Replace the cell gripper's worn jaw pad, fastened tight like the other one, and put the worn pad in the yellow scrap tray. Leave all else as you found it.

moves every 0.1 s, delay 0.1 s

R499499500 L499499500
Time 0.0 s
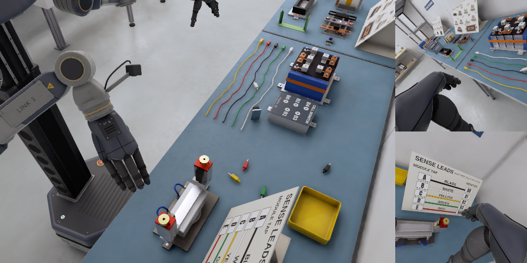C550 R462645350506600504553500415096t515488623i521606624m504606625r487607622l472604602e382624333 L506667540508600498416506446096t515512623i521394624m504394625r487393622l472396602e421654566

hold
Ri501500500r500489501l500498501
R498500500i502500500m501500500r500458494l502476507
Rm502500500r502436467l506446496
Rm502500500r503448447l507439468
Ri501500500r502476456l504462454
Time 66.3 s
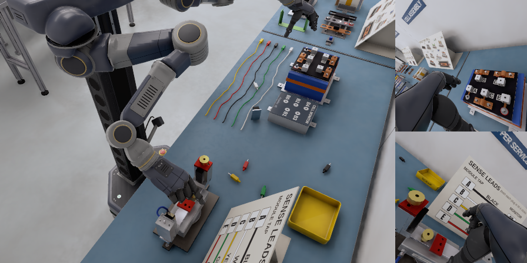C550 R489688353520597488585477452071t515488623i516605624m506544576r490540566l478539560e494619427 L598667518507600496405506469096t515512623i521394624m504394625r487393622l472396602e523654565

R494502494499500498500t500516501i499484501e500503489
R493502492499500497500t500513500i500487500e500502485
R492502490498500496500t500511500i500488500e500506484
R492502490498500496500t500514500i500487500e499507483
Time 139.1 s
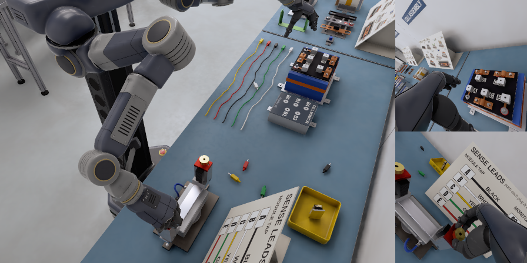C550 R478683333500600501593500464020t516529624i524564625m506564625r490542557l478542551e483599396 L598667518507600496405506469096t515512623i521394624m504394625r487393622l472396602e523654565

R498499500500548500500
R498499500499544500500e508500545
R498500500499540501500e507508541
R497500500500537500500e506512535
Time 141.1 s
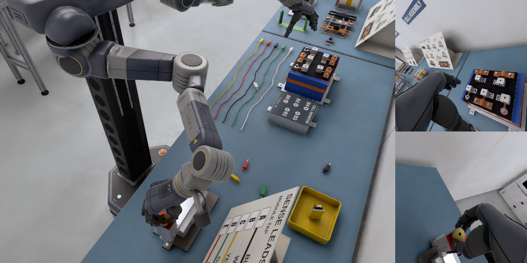C550 R478683333499600500400499493020t516529625i524564625m506563625r490542556l478542551e493633414 L598667518507600496405506469096t515512623i521394624m504394625r487393622l472396602e522654565

Rt500520493i499490497m500492496r500501500
Rt500508498i499496499m500496499
Rt500499500i500501500m500501500r500499500
R498499501500497499500t500498500i500502500m500502500r500499500
R499500501500487499500t500498500i500503500m500504500e502499512
R499500500501476499500t499498500i500504500m500505500
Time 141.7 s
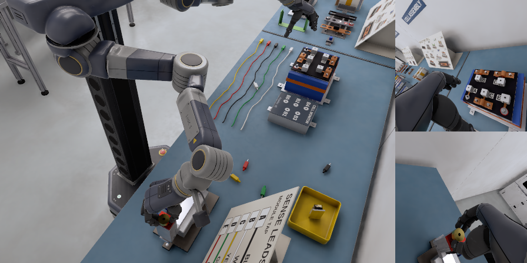C550 R477682333499600499400499491024t516526625i524565625m506564625r490542556l478542551e493633414 L598667518507600496405506469096t515512623i521394624m504394625r487393622l472396602e522654565

R500500500501463499500t499497499i500504500m500505500r500500503l500499503e502501534
R500500500500453499500i500503500r500499503
R499500500499451500500t500499500r500499507l501498506e500490537
R498500500499452500500m501501500l501499503
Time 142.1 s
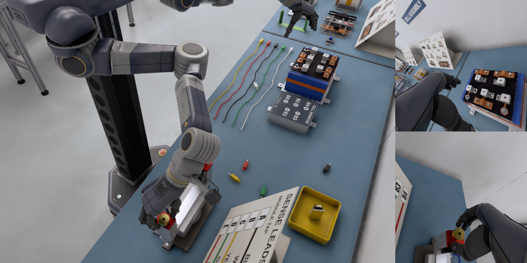C550 R478683333500600501419501442031t515523624i524569625m506570625r490542558l478541553e494633428 L598667518507600496405506469096t515512623i521394624m504394625r487393622l472396602e523654565

R499500500500457500500e499468514
R499499499500463500500r500500502l500500502
R499500500499467499500r500500502
R498500500499468499500r500500502e499478491
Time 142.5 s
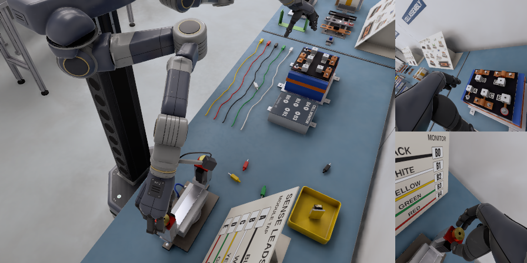C550 R478682333500600501472501404032t515523625i524570625m507571625r490541563l478540556e493620435 L598667518507600496405506469096t515512623i521394624m504394625r487393622l472396602e523654565

R498500500500468500500l501500502
R498500500500468501500r500499501
R498500500500465500500
R498500499500461500500
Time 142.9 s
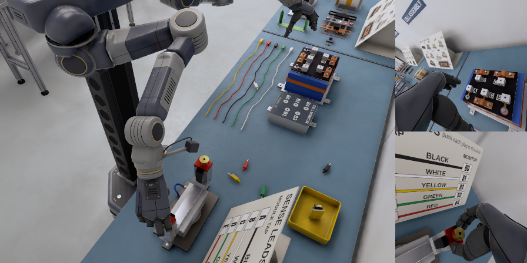C550 R478683333500600501520501402032t516523625i524570625m507571625r490541565l479539559e493612429 L598667518507600496405506469096t515512623i521394624m504394625r487393622l472396602e523654565

R499500499499457500500
R499500500500452499500e494504451
R499500500501449499500
R498500500501449500500e487504451
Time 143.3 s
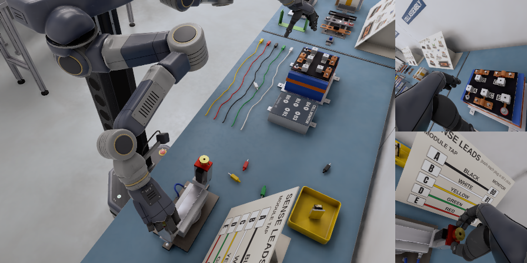C550 R478683333499600500576500435032t516523625i524570625m507571625r490540566l479539559e492614411 L598667518507600496405506469096t515512623i521394624m504394625r487393622l472396602e523654565

R498500500500449500500
R498499500501449499500e484510460
R497500501501448500500e482500464
R497501501501448501500e479484468
